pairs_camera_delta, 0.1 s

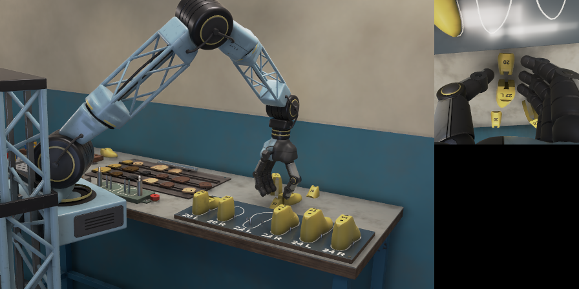R 197 149 1719, -3 97 23, -78 -17 60, 45, tips 0 -35 176, 30 33 178, 0 33 178, -30 33 178. Base. Camera 594, 3 -97 -23

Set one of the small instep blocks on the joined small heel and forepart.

position x=-1 y=+8 z=+2 rotation rx=-0.5 ry=-0.5 rz=+0.0 grip=+1 thumb thumb_x=+0 thumb_y=+0 thumb_z=+0 index index_x=+0 index_y=+1 index_z=+0 middle middle_x=+0 middle_y=+0 middle_z=+0 ring ring_x=+0 ring_y=+0 ring_z=+0 | base forward=+0 left=+0 turn_left=+0.0
